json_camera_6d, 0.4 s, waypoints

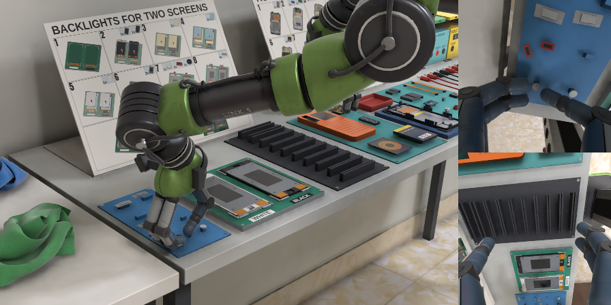R 183 -111 1359, -2 92 39, 68 30 -66, 115, tips 0 -66 146, 12 65 147, -12 65 147. L -74 136 1093, -2 92 39, 63 -29 72, 13, tips 0 16 129, 12 -14 130, -12 -14 130. Base. Camera 1366, 3 -92 -39
{"right": {"position": [0.183, -0.111, 1.359], "rotation": [0.729, -0.254, 0.636, 0.684, 0.301, -0.664], "gripper": 0.115, "thumb": [0.000, -0.066, 0.146], "index": [0.012, 0.065, 0.147], "middle": [-0.012, 0.065, 0.147]}, "left": {"position": [-0.074, 0.136, 1.093], "rotation": [-0.776, -0.260, 0.574, 0.630, -0.294, 0.719], "gripper": 0.013, "thumb": [0.000, 0.016, 0.129], "index": [0.012, -0.014, 0.130], "middle": [-0.012, -0.014, 0.130]}, "base": [0.000, 0.000, 0.000]}

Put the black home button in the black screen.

{"right": {"position": [0.183, -0.111, 1.359], "rotation": [0.729, -0.254, 0.636, 0.684, 0.302, -0.664], "gripper": 0.115, "thumb": [0.000, -0.067, 0.146], "index": [0.012, 0.066, 0.147], "middle": [-0.012, 0.066, 0.147]}, "left": {"position": [-0.074, 0.138, 1.094], "rotation": [-0.776, -0.268, 0.571, 0.630, -0.287, 0.722], "gripper": 0.013, "thumb": [0.000, 0.015, 0.129], "index": [0.012, -0.014, 0.130], "middle": [-0.012, -0.014, 0.130]}, "base": [0.000, 0.000, 0.000]}
